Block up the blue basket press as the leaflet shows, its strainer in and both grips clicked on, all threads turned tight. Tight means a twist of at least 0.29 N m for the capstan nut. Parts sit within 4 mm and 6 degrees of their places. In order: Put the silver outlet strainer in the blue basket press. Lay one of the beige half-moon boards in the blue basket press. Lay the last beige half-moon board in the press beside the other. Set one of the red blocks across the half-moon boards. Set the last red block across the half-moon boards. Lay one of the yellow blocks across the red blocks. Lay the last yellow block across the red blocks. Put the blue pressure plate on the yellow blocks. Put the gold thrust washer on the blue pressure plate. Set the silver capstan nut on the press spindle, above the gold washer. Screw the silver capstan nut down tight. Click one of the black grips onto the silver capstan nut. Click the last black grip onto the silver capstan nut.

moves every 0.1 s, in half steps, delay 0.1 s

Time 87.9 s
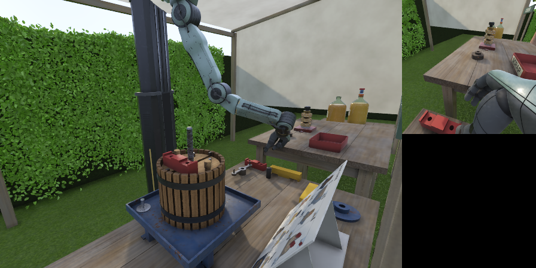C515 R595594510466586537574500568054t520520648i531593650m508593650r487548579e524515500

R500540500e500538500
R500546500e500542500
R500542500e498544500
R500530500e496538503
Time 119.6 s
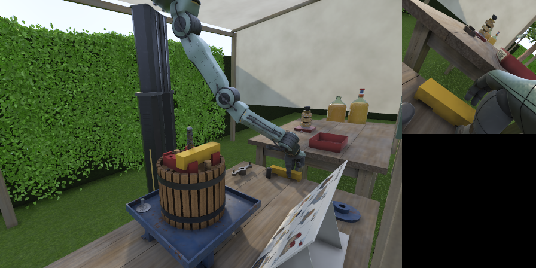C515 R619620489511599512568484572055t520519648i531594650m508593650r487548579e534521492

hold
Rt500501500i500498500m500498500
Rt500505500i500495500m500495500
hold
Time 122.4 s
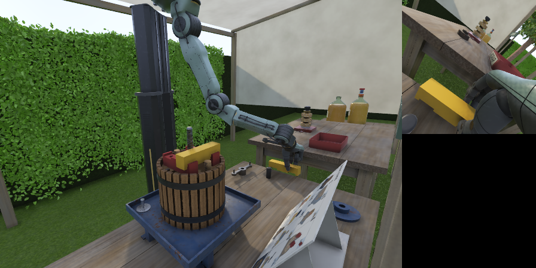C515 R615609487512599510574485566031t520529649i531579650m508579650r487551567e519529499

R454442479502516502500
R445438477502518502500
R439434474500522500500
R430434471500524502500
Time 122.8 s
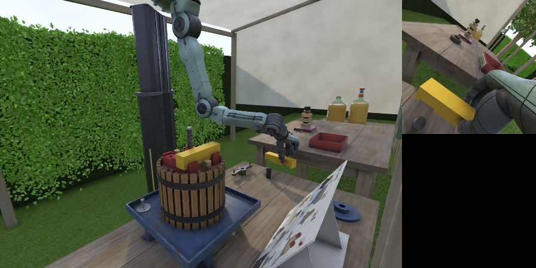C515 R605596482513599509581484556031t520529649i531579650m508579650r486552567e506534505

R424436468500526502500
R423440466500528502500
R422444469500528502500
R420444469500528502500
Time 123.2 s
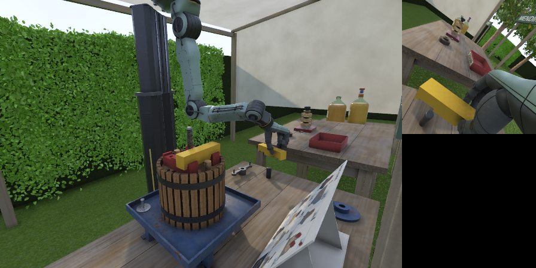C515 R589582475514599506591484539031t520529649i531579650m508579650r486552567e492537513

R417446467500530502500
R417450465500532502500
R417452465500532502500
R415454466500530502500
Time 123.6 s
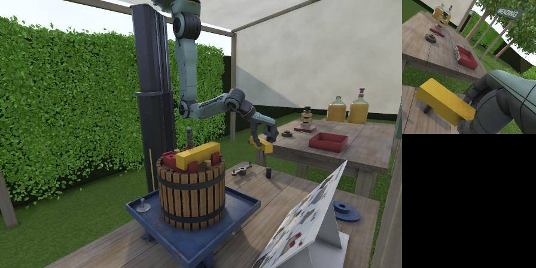C515 R571570468515599503597484517031t520529649i531579650m508579650r486552567e483537523

R415456466500530502500
R415456464500532502500
R413458462500532502500
R413460464500532502500
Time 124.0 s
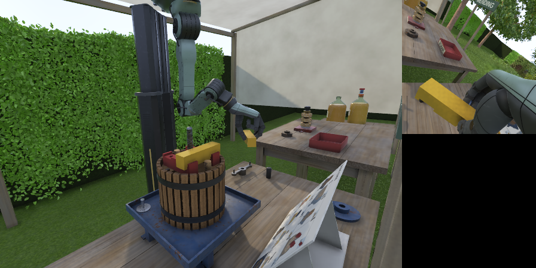C515 R552560460516599499598484493031t520529649i531579650m508579650r486552567e480536532

R413462462501532504500
R410464460501532504500
R410466458500532502500
R410468458500530502500
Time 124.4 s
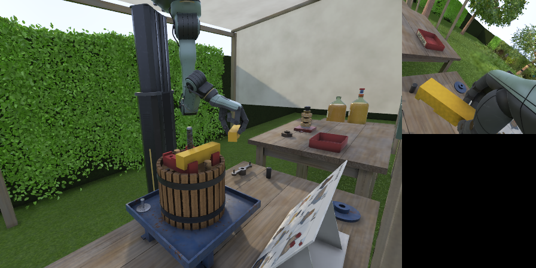C515 R532551452515599496594485469031t520529649i531579650m508579650r486552567e483536536

R412468458500530502500
R412470456500530502500
R409472452500528502500
R409472452500526502500
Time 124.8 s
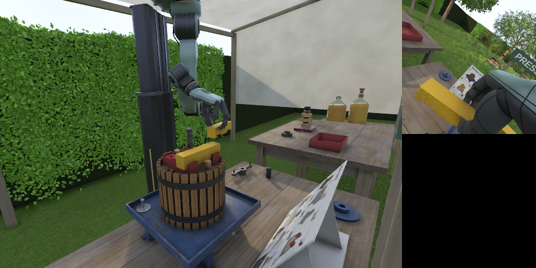C515 R513544443514599493584484448031t520529649i531579650m508579650r486552567e487536532

R411474450498524502500
R410478446498522502500
R412482444500516502500
R413484440500510502500
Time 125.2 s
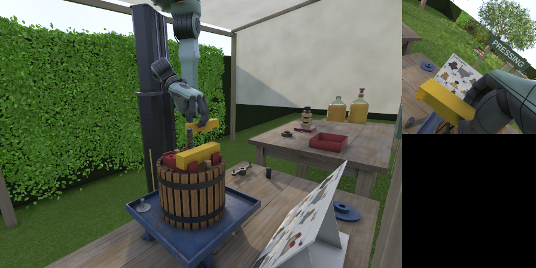C515 R493538433512599490573484433031t520529649i531579650m508579650r486552567e486537520

R418490433
R427498427500502502500
R450512421
R477524423
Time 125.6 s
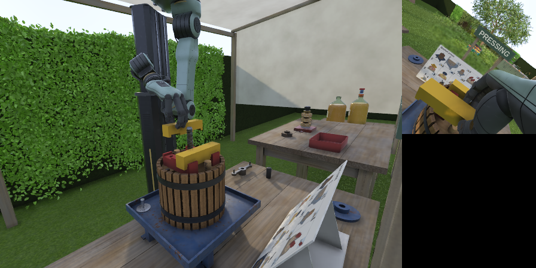C515 R477536420512599489570484430031t520529649i531579650m508579650r486552567e477535503

R502530441
R516528465
R514516486i498489497m500490497
R506504497498502500500
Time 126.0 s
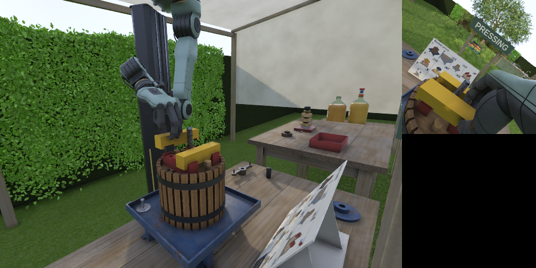C515 R474542406511599490570485430031t520529649i531579650m508579650r486552567e474534496

hold
hold
R505508495495498493500
R509514492490496488500
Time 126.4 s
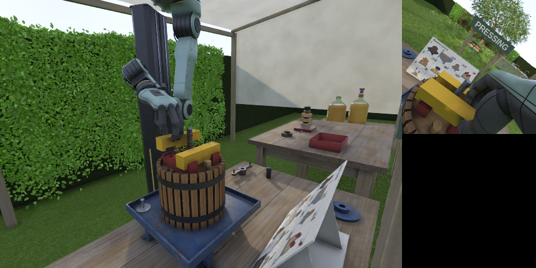C515 R474543405511599489569485429031t520529649i530579650m508579650r486552567e475534497

R509516492490494488500
R509518492490494488500
R505518495
R502518500
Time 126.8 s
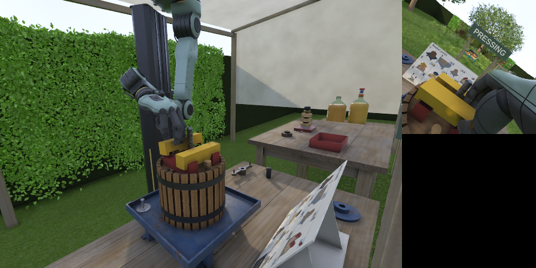C515 R477546403520596483570473434031t520529649i530579650m508579650r486552567e475535499

R500512502
R500506502500500498500
R496500503
R494500503
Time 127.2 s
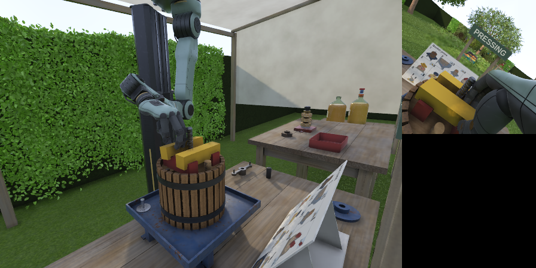C515 R477549403522596482570472434031t520529649i530579650m508579650r486552567e476535501

R498502500503500504500
R502504498507500507500
R505504495512500510500
R507506495514500514500
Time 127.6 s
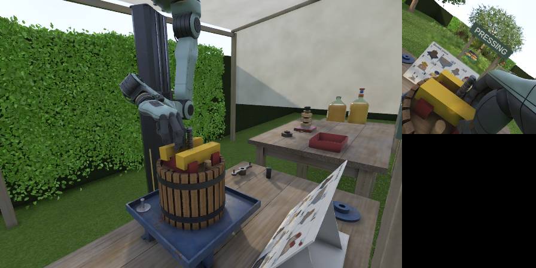C515 R477550403520597484570475433031t520529649i530579650m508579650r486552567e476535500

R507504495512500510500
R504502497507500507500
R502502500
hold
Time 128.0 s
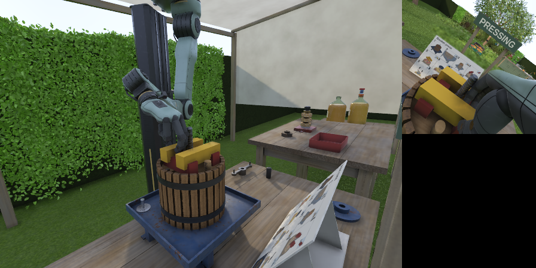C515 R477551402513599492572485432031t520529649i530579650m508579650r486552567e476534496

hold
Rt501512498i500494499m500495499
Rt500499500i500499500m500499500
Ri500501500m500501500
hold
Rt500500499i500501500m500501500
Rt500499500i500501500m500501500
Rt500496500i500506500m500505500r500500501
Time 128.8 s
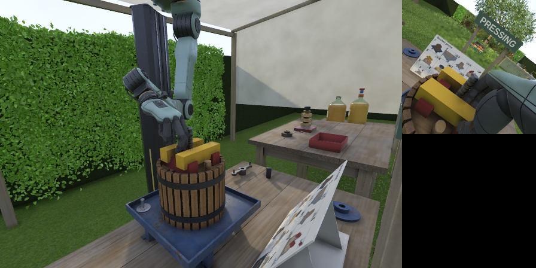C515 R477551402512599493572486432035t520527649i530581650m509580650r486552567e476534496

Rt500495500i500508499m500508499r500498505
Rt500497500i500508500m500506500r501496508
Rt500501500i500503500r501497508
R500488500t500502500r500499506
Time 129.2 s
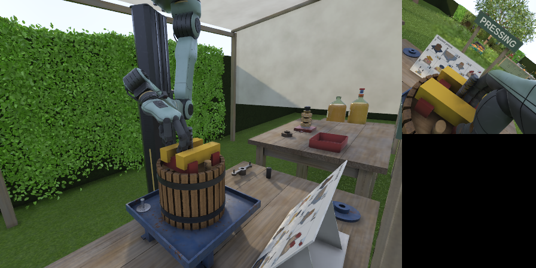C515 R477551402512599493572486432047t520522649i530589650m509588650r486549573e476534496

R500466500i501499500r500500505
R500446500i501498500
R500436500
R500440500i500499500
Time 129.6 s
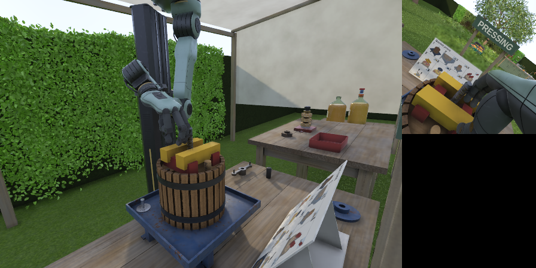C515 R477543402511599492572486432045t520524648i531588650m509588650r487549579e475533493

R500452500
R500470500
hold
hold
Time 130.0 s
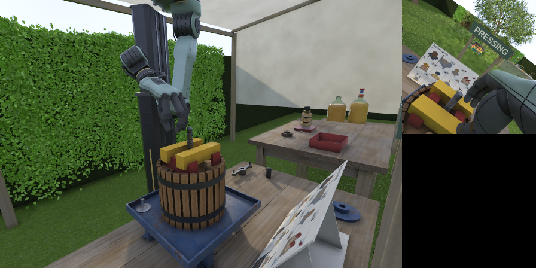C515 R477534402511599492572486432044t520524649i531587650m509588650r487549579e472531488

hold
R506474501t500497500i500504500m499504500
R518452501t500493500i500507500m499507500
R547452502t500490500i500510500m500510499
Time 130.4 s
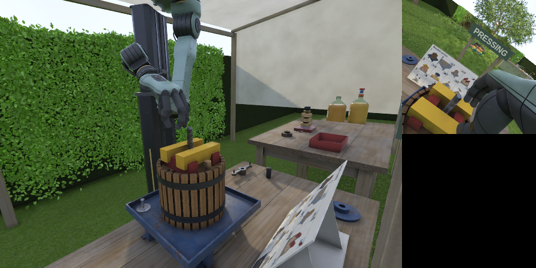C515 R478530402512599492572486432048t520523648i531589650m508590650r487549579e472531487

R576466504t500489500i500511500m500510499
R594488506502502500500t500491500i500509500m500508500
R601508511i500505500
R602520513
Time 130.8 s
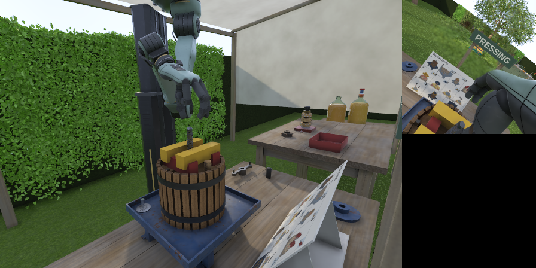C515 R496525404511599493571487431072t519511649i531602650m508602650r487549579e477531485

R598524516500500500500
R596526516502502500500
R596528516
R598530518
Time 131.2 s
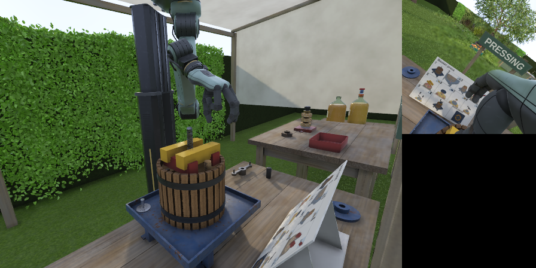C515 R515529407510599494571489430074t520510649i531603650m508602650r487549579e485533492

R598530518500500500500
R596530518
R596530518500502500500
R596530518
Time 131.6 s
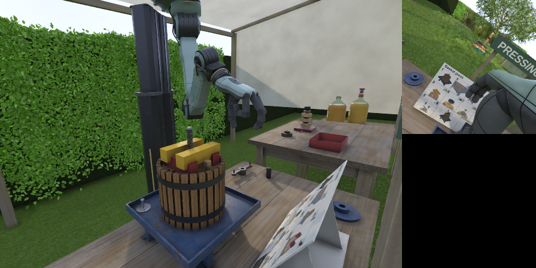C515 R539537411509599495570490430074t520510649i531603650m508602650r487549579e491535497

R596530518
R596530518
R596530518
R596532516500504498500
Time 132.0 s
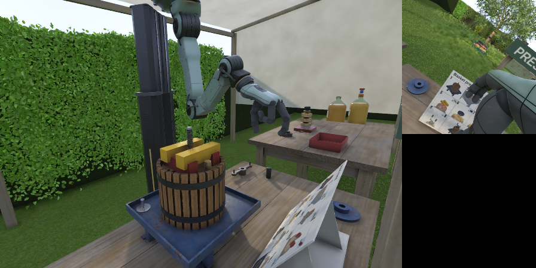C515 R560543415509599495570490429074t520510649i531603650m508602650r487549579e495535500

R596534516502510498500
R596534514506516497500
R597532510507520495500
R597534508509522492500
